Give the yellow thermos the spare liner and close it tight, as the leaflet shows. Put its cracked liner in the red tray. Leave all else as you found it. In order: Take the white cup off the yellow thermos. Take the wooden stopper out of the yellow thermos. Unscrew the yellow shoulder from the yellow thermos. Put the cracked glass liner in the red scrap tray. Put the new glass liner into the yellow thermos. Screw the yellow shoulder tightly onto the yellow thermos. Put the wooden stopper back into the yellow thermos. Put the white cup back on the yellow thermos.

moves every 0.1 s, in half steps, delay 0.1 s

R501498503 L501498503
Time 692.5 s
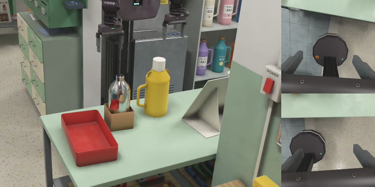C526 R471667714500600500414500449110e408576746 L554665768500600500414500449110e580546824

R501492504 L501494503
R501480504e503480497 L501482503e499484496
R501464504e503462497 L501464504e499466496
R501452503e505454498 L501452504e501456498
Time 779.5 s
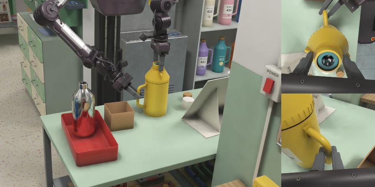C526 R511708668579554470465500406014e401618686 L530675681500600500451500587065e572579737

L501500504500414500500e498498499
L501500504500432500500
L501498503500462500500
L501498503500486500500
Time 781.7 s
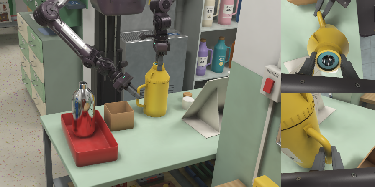C526 R511707668579554470464500407014e401618686 L530675681500600500507500600050e567570736

L501498503499606502500
L501498503500608500500
L501498503500608500500e486488497
L501498504500606500500e498502499
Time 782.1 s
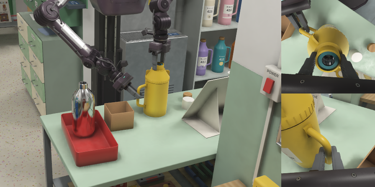C526 R511708668579554470464500407014e401618686 L530675681500600500577500563050e564564736

L501498503500606500500e501508498
L501498503500608500500e495502496
L501498503500608500500e495500496
L501498504500606500500e497504497
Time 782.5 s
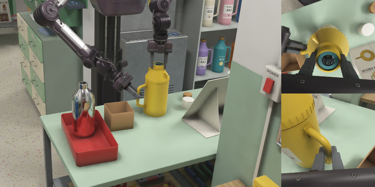C526 R511708668579554470465500407014e401618686 L530675681500600500599500487050e564565736

L501498503500606500500e497504497
L501498503500608500500e497504497
L501498503500608500500e497504497
L502498505500606500500e495502496
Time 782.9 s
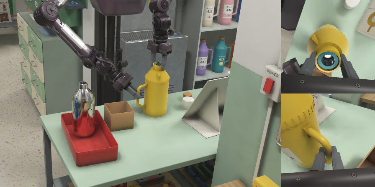C526 R511708668579554470464500407014e401618686 L530676681500600500559500419050e564565736

L503498503500596500500e497504497
L501498503500582500500
L501498503500568500500e497504497
L501498504500558500500
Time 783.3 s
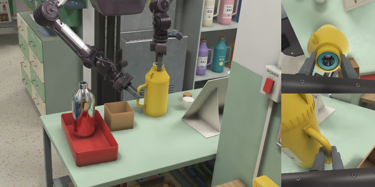C526 R511707668579553470464500407014e401618686 L530676681500600500496500400050e564565736

L500498506500548500500
L500498506500538500500
R500500500499500502500 L500498506500524500500
hold
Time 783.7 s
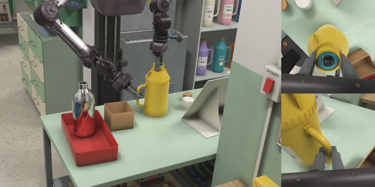C526 R511707669579553470464500407014e401618686 L530676681500600499469499405050e563563736

hold
R503500497
L501498503500500500500
hold
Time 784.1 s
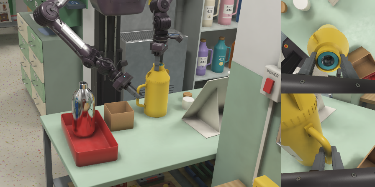C526 R511707669579554470464500407014e401618686 L530676681500600499467499406050e563563736

hold
hold
L501498503500500500500
hold
hold
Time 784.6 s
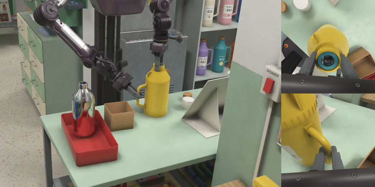C526 R511708669579554471465501406014e401618686 L530676680500600500467500406050e563563736

L501498504
L501498504498500499518
hold
hold
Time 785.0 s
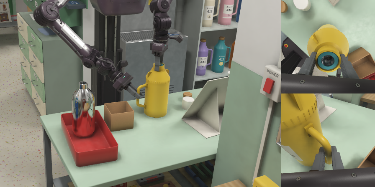C526 R511707669579554471465500406014e401618686 L530676681500600500467500405050e563563736

hold
hold
hold
hold
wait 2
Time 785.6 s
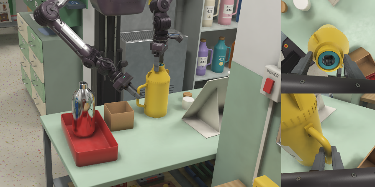C526 R511708668579554471465501406014e401618686 L530676681500600499467499406068e563563736

hold
L502498505502504501500
L502498505502508501500
hold
hold
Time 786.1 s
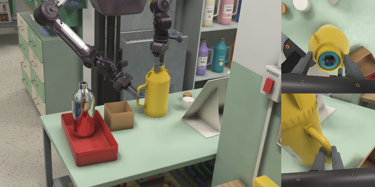C526 R511708668579554471465501406014e401618686 L531675681500600500464500407068e562563736

L498482506
L500462511
L517454523500496500500
L537460539500492500500
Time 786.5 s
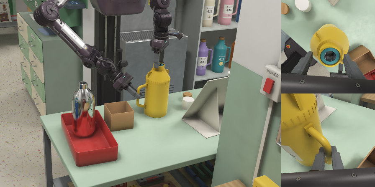C526 R511708668579554471465501406014e401618686 L531670682500600500464500407068e563560737

L558476557500490500500
L574492571500488500500
L579498577500486500500e578508566
L579500577500486500500e583526572
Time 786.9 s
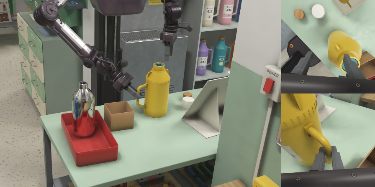C526 R511708668579554471465501406014e401618686 L546666696500600499473500404068e579556752

L577506576500484500500e578534574
L576512574500484500500e571542576
L572528572502482501500e559546572
L567548568502482501500e549556566
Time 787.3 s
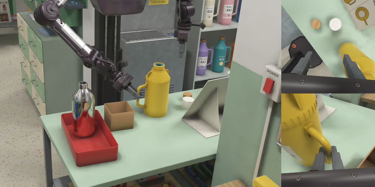C526 R511708668579554471465500406014e401618686 L563669712499600500486499401068e596564770

L556568556501480498500e539570550
L545584541501480498500e529576532
L529594527501482498500e516574510
L515602516500482500500e505568491
